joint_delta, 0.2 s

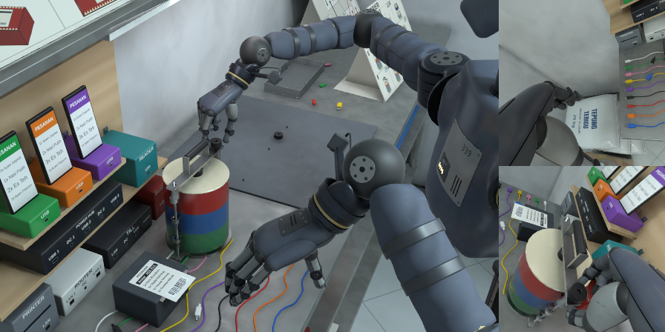R joints 81 79 -83 104 98 -46 -10, 534 -348 226, 7 11 -99, 85 51 11, 21, tips 16 22 124, 15 72 126, 6 43 73, -10 40 63, -22 39 59. L joints 75 61 -42 123 71 -102 50, 475 270 375, 0 0 -100, -100 0 0, 96, tips 15 12 123, 21 -106 124, 4 -106 125, -13 -107 122, -28 -104 102. Torso joints 786. Base. Camera 575 861 973, -8 -82 -56, -100 9 2

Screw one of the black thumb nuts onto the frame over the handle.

R503465499409688428173499t500500500i500499500m500500502r500500502l500500501 L498501499500499502499500 T501 B500500500
